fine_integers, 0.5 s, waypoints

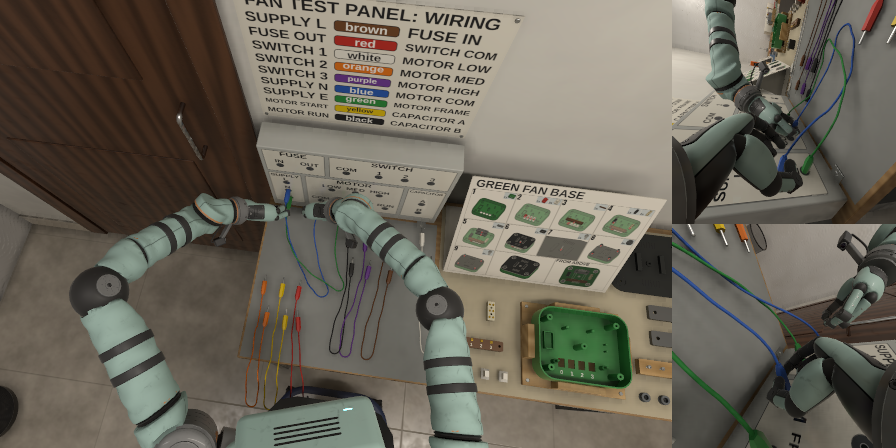R 663 103 53, 43 2 -90, -5 100 0, 0, tips 17 30 89, 15 47 92, 6 38 53. L 633 205 104, 54 -14 -83, 0 99 -17, 10, tips 14 -23 91, 14 -56 92, 5 -36 62. Base. Camera 223 -11 1146, 35 5 -93, 14 -99 0
66325,10290,5343,-638,26980,117,1,1736,3026,8930,1542,4726,9178,560,3848,5270,63335,20471,10440,-667,25625,-2184,1026,1421,-2316,9057,1440,-5556,9153,506,-3649,6230,0,0,0

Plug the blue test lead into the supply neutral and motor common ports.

65742,10077,5394,-626,26972,104,0,1613,4347,8247,1839,3333,8285,560,3848,5170,63418,20469,10379,-670,25637,-2178,1056,1441,-2263,9045,1420,-5521,9147,551,-3652,6279,-3,2,1
